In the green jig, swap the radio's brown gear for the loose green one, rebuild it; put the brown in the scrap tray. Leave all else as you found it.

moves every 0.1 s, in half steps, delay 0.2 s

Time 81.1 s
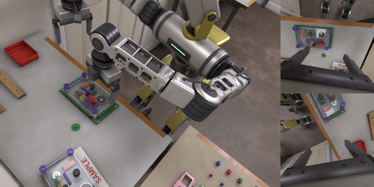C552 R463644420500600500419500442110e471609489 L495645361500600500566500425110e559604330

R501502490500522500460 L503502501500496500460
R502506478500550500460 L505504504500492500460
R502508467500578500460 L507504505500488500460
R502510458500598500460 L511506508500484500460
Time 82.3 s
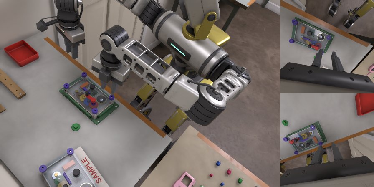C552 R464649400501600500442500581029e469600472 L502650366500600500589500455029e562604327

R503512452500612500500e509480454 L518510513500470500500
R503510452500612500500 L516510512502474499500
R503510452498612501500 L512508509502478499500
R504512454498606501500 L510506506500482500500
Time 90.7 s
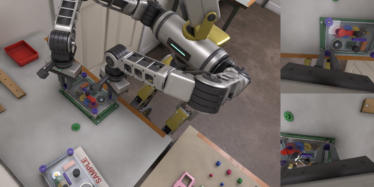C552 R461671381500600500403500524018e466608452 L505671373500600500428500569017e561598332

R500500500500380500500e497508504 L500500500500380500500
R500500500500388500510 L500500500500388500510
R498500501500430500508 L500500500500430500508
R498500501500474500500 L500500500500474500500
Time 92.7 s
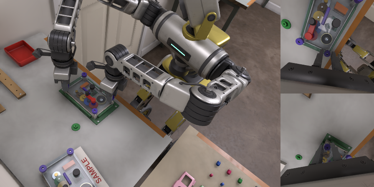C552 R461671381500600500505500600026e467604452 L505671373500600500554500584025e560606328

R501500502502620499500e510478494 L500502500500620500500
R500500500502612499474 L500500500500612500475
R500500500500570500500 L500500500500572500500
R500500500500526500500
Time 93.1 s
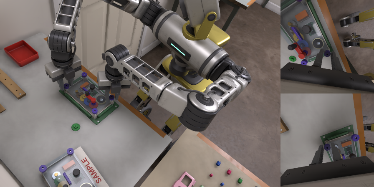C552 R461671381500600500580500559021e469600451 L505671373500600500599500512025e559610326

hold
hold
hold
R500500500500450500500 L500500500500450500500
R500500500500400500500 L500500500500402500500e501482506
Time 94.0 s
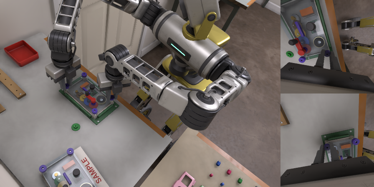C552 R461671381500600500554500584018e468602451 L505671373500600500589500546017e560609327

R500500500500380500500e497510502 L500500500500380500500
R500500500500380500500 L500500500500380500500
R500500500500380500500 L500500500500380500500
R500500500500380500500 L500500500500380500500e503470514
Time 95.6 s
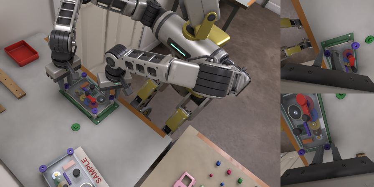C552 R461671381500600500435500424025e465612453 L505671373500600500406500466025e562590337

R500500500500616500500 L500500500500616500500
R500500500500620500500 L500500500500620500500
R500500500500622500500 L500500500500620500500
R500500500500620500500e505482497 L500500500500620500500
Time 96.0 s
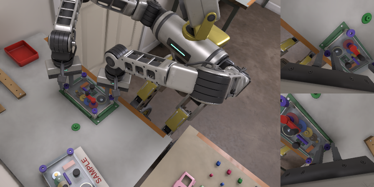C552 R461671381500600500404500472025e465610453 L505671373500600500403500524025e561594334

R500500500500620500500 L500500500500620500500
R500500500500620500500 L500500500500620500500
R500500500500620500500 L500500500500620500500
R500500500500620500500 L500500500500620500500
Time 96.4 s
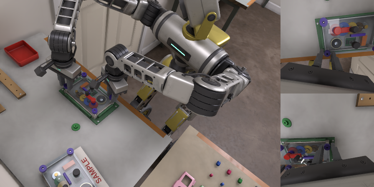C552 R461671381500600500418500557025e466607452 L505671373500600500458500591025e560601330

R500500500500620500500e507480496 L500502500500620500500e500518491
R500500500500620500500 L500500500500620500500
R500498500500620500500 L500500500500620500500
R500500500500620500500 L500500500502620499500
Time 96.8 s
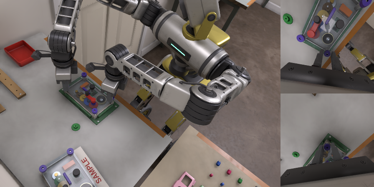C552 R461671381500600500493500600025e467604452 L505671373500600500544500590025e560606328

R500500500500620500500 L500500500500620500500
R500500500500612500475e510478494 L500500500500612500475
R500500500500572500500 L500500500500572500500
hold
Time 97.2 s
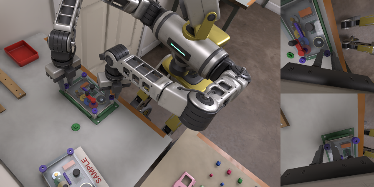C552 R461671381500600500573500568025e469601451 L505671373500600500598500522025e559611327

R500500500500504500500 L500500500500504500500
R500500500500492500500 L500500500500492500500
R500500500500450500500 L500500500500450500500
R500500500500406500500 L500500500500406500500e503480505
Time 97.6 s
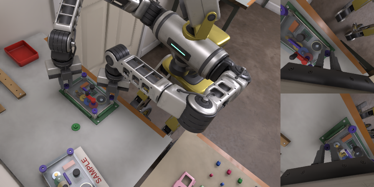C552 R461671381500600500591500541019e470599450 L505671373500600500600500490018e559612326

R500500500500384500500 L500500500500384500500
R500500500500380500500 L500500500500380500500
R500500500500380500500 L500500500500380500500
R500500500500380500500e495512503 L500500500500380500500
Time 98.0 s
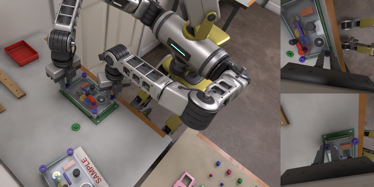C552 R461671381500600500554500584019e468602451 L505671373500600500589500546018e560609327

R500500500500380500500 L500500500500380500500
R500500500500380500500 L500500500500380500500e502472512
R500500500500380500500 L500500500500378500500
R500500500500380500500 L500500500500380500500
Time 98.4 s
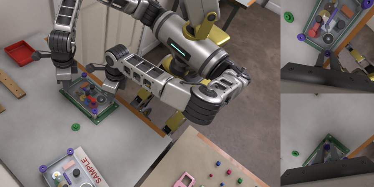C552 R461671381500600500468500595019e467605452 L505671373500600500520500598018e560605328

R500500500500378500500 L500500500500380500500
R500500500500380500500e497508504 L500500500500380500500
R500500500500380500500 L500500500500380500500
R500500500500380500500 L500500500500380500500e504466523
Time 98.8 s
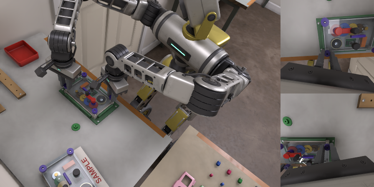C552 R461671381500600500406500534019e466609452 L505671373500600500436500577018e561599331

R500500500500380500500 L500500500500380500500
R500500500500388500510 L500500500500388500510
R500500500500428500507 L500500500500428500508
hold
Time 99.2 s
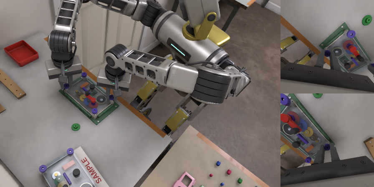C552 R461671381500600500414500448019e465611453 L505671373500600500400500498018e562592336

R500500500500496500500
R500500500500508500500 L500500500500508500500
R500500500500550500500e503486498 L500500500500550500500
R500500500500594500500 L500500500500596500500
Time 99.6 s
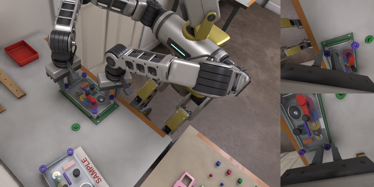C552 R461671381500600500435500424026e465612453 L505671373500600500406500466026e562590337

R500500500500616500500 L500500500500616500500
R500500500500620500500 L500500500500620500500
R500500500500620500500 L500500500500620500500
R500498500500620500500e505484497 L500502500500620500500
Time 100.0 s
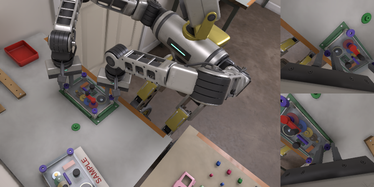C552 R461671381500600500404500472026e465610453 L505671373500600500403500524026e561595334

R500500500500620500500 L500502500500620500500
R500500500500620500500 L500500500500620500500
R500500500500620500500 L500500500500620500500
R500500500500622500500e507482496 L500500500500620500500e498518492
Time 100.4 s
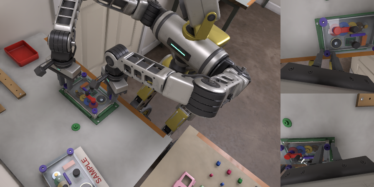C552 R461671381500600500418500557026e466607452 L505671373500600500458500591026e561601330

R500500500500622500500 L500500500500620500500
R500498500501620502500 L500500500500620500500
R500500500500620500500 L500500500500620500500
R500500500500620500500 L500500500500620500500
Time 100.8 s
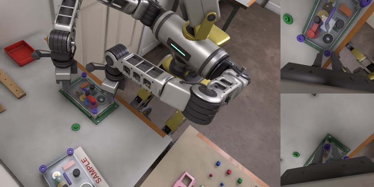C552 R461671381500600500494500600026e467604452 L505671373500600500544500590026e560606328

R500500500500620500500e510478494 L500500500500620500500
R500500500500612500474 L500500500500612500474
R500500500500570500500 L500500500500570500500
R500500500500526500500 L500502500500526500500
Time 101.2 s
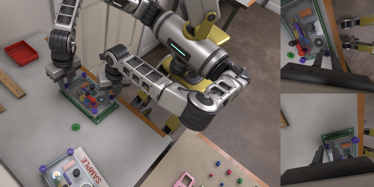C552 R461671381500600500574500568026e469601451 L505671373500600500598500522026e559611326

R500500500 L500500500
hold
hold
hold
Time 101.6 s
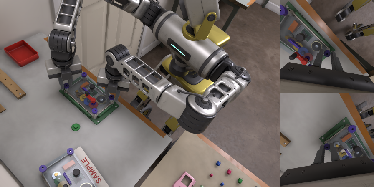C552 R461671381500600500591500541018e470599451 L505671373500600500600500490026e559612326

hold
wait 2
R500500500500450500500 L500500500500450500500e500486504
R500500500500400500500 L500500500500400500500
R500500500500382500500 L500500500500382500500
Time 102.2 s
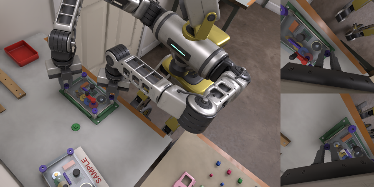C552 R461671381500600500589500545018e470599451 L505671373500600500600500494019e559612326

R500500500500380500500 L500500500500382500500
R500500500500380500500 L500500500500380500500e502476508
R500500500500380500500 L500500500500378500500
R500500500500380500500e497510502 L500500500500378500500
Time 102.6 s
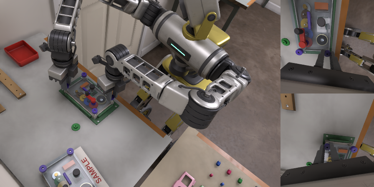C552 R461671381500600500523500597018e468603452 L505671373500600500569500573019e560608327

R500500500500380500500 L500500500500380500500
R500500500500380500500 L500500500500380500500
R500500500500380500500 L500500500500380500500e504472511
R500500500500380500500 L500500500500380500500
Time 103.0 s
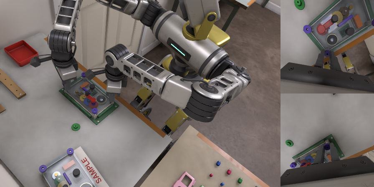C552 R461671381500600500439500579018e467606452 L505671373500600500486500599019e560603329

R500500500500380500500 L500500500500380500500
R500500500500378500500e497510499 L500500500500380500500
R500500500500378500500 L500500500500380500500
R500500500500380500500 L500500500500380500500
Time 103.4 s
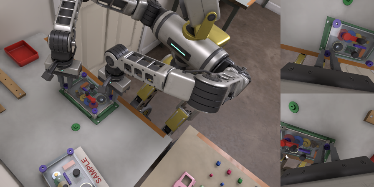C552 R461671381500600500400500502018e465610452 L505671373500600500414500551019e561598332

R500500500500388500510 L500500500500388500510e505466525
R500500500500430500507 L500500500500430500507
R500500500500474500500 L500498500498474501500
hold
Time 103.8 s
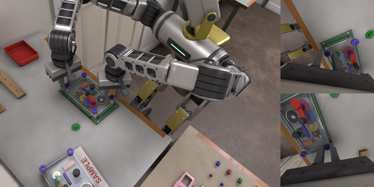C552 R461671381500600500432500427029e465612453 L505671373500600500404500471029e562592336

R500500500500508500500 L500500500500508500500
R500500500500550500500 L500500500500550500500
R500500500500594500500e503486498 L500500500500596500500
R500500500500616500500 L500500500500616500500
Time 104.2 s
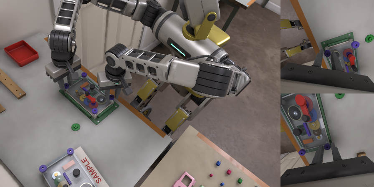C552 R461671381500600500430500428025e465612453 L505671373500600500404500473026e562590337

R500500500500620500500 L499500498500620500500
R500502500500622500500 L499500498500620500500
R500500500500622500500e505484497 L500500500500620500500
R500498500500620500500 L500500500500620500500
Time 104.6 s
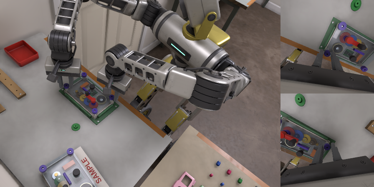C552 R461671381500600500400500505025e465610453 L505671373500600500416500555026e561596333

R500500500500620500500 L500500500500620500500
R500502500500620500500 L500500500500620500500
R500500500501620502500e507482496 L500502500500620500500
R500500500500620500500 L500502500500620500500
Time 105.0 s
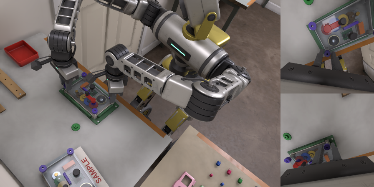C552 R461671381500600500442500581025e466607452 L505671373500600500490500599026e560603329

R500498500500620500500 L500500500500620500500e497516495
R500500500500620500500 L500500500500620500500
R500500500500620500500 L500500500500620500500
R500500500500620500500e510478494 L500500500500620500500
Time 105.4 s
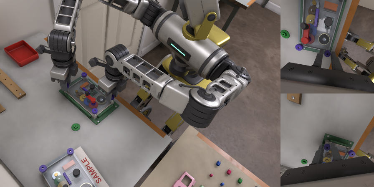C552 R461671381500600500527500596025e467604452 L505671373500600500571500570026e560608327

R500498500500612500475 L500500500500612500474
R502500499500570500500 L500500500500572500500
R500502500500526500500
hold
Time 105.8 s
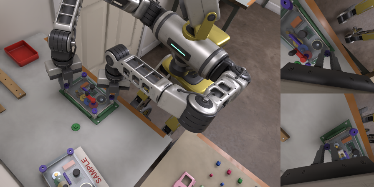C552 R461671381500600500589500546018e469600451 L505671373500600500600500495019e559612326

R500502500500492500500 L501500502500492500500
R500502500500450500500 L501500502500450500500
R500502500500404500500 L500500500500406500500
R500502500500384500500 L500500500500384500500e505478504
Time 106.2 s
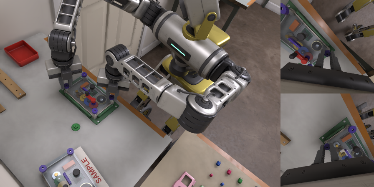C552 R461671381500600500588500547018e470599451 L505671373500600500600500497019e559612326

R500502500500380500500 L500500500500380500500
R500502500500378500500 L500500500500380500500
R500502500500378500500e495512503 L500500500500380500500
R498502501500380500500 L500500500500380500500
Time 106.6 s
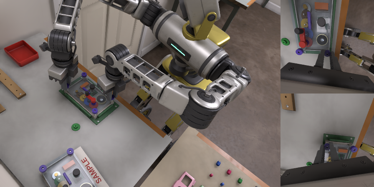C552 R461671381500600500523500597018e468603452 L505671373500600500568500573019e560608327

R500502500500380500500 L499500498500380500500e504472511
R500502500500380500500 L499500498500380500500
R500502500500380500500 L499500498500380500500
R500502500500380500500e496510500 L500500500500378500500
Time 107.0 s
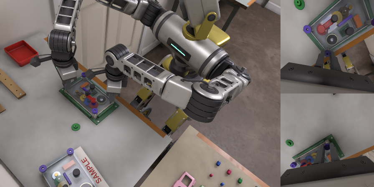C552 R461671381500600500438500579018e467606452 L505671373500600500486500599019e560604329

R500502500500380500500 L498500501500378500500
R500502500500380500500 L500500500500380500500
R500502500500380500500 L500500500500380500500
R500502500500378500500 L500500500500380500500
